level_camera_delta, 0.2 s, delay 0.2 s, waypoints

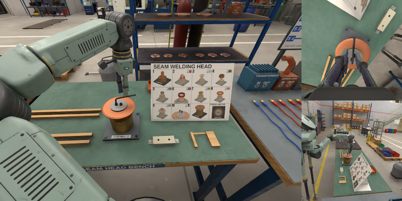R -113 324 453, -7 100 -3, 46 1 -89, 20. Base. Head -4 40. Camera 538, 0 64 77, 100 0 0

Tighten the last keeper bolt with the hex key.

R499501498500500501500 B499500500 E499500
